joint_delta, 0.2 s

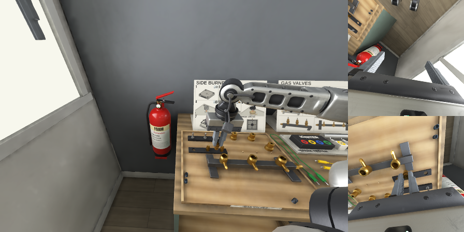R joints 119 83 -118 121 -87 89 -112, 346 -360 129, 1 0 -100, 52 85 0, 13. L joints 147 3 -133 45 -27 111 -150, 455 101 476, 0 0 -100, 0 100 0, 110. Torso joints 429. Base. Head -29 32. Camera 119 -43 464, 75 -41 -52, -48 -88 0

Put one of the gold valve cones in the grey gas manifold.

R508564514544490540489497 L499500500499499500499500 B500500500
